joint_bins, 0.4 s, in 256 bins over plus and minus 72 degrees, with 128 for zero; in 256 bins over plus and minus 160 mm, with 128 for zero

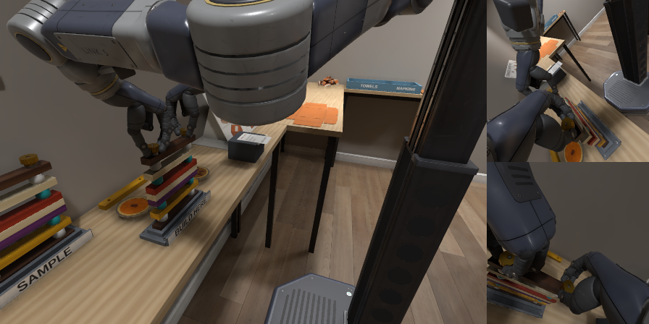R joints -30 60 -58 65 11 -98 82, 461 197 210, 1 1 -100, 99 -13 1, 15, tips 16 32 124, 23 60 125, 5 65 125, -10 43 56, -22 42 51. L joints 61 72 -81 69 107 -96 -95, 458 316 211, 0 -1 -100, 22 97 -1, 15, tips 14 -33 124, 23 -61 125, 5 -65 125, -10 -43 56, -22 -42 51. Torso joints 740. Base. Camera 131 685 412, 31 -84 -44, -94 -35 2

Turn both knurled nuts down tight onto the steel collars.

127 128 128 128 127 129 129 1 127 128 128 128 128 128 128 128 128 128 128 128 128 128 128 129 128 128 129 128 127 128 2 128 128 128 128 128 128 128 128 128 128 128 128 128 128 128 128 128 128 128
